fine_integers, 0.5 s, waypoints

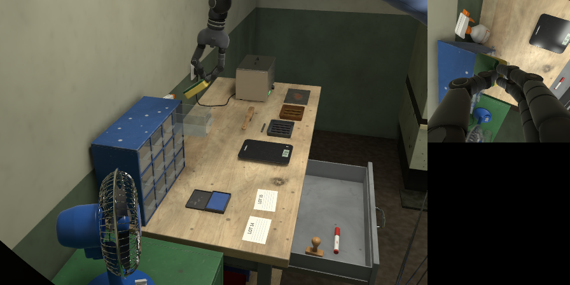R 979 -38 1309, 19 1 -98, -95 -24 -18, 0, tips 0 -13 176, 15 4 177, -15 5 178. Camera 543 1360 1835, 25 -84 -48, -96 -28 -1
97898,-3838,130950,-23696,18622,-2159,0,0,-1256,17599,1517,419,17726,-1517,517,17811

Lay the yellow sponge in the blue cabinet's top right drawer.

98577,437,129118,-22062,20697,-2745,0,0,-41,17078,1517,-377,17370,-1517,-475,17393
